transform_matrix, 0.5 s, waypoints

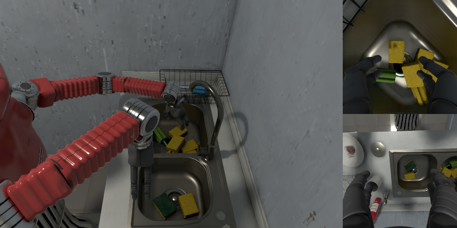R 513 -101 1131, 0 0 -100, 0 100 0, 126, tips 18 -74 147, 18 74 147, -18 74 147, -18 -74 147. L 666 397 845, 20 17 -97, 66 -75 1, 82, tips 18 49 147, 18 -49 147, -18 -49 147, -18 49 147. Camera 549 -532 1796, 6 72 -69, 100 -4 5
right matrix: -1.000 0.000 -0.001 0.513 0.000 1.000 0.000 -0.101 0.001 0.000 -1.000 1.131; gripper: 0.126; thumb: 0.018 -0.074 0.147; index: 0.018 0.074 0.147; middle: -0.018 0.074 0.147; ring: -0.018 -0.074 0.147
left matrix: 0.725 0.660 0.199 0.666 0.639 -0.751 0.166 0.397 0.259 0.007 -0.966 0.845; gripper: 0.082; thumb: 0.018 0.049 0.147; index: 0.018 -0.049 0.147; middle: -0.018 -0.049 0.147; ring: -0.018 0.049 0.147

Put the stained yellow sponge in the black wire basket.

right matrix: -1.000 0.000 -0.001 0.513 0.000 1.000 -0.001 -0.101 0.001 -0.001 -1.000 1.131
left matrix: 0.680 0.713 0.172 0.678 0.692 -0.701 0.173 0.409 0.244 0.001 -0.970 0.813; middle: -0.018 -0.049 0.146; ring: -0.018 0.050 0.147
